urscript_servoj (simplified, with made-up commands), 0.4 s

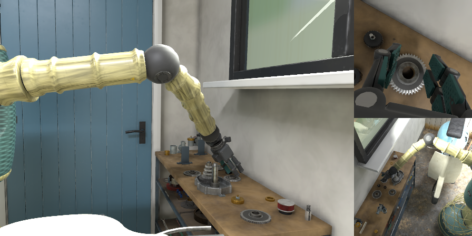R joints 104 37 42 75 70 33 71, 1014 -399 46, 61 -13 -79, -21 -98 0, 52. Torso joints 735. Base. Camera -21 -1199 401, 65 76 -9, 76 -65 2
servoj([1.8211, 0.6473, 0.7254, 1.3173, 1.2179, 0.5688, 1.2447])
rq_move(137)
set_torso([0.735])
set_base([0.000, 0.000, 0.0000])

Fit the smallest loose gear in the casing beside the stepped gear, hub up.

servoj([1.8084, 0.6420, 0.7253, 1.3094, 1.2066, 0.5623, 1.2570])
set_base([0.000, 0.000, -0.0003])
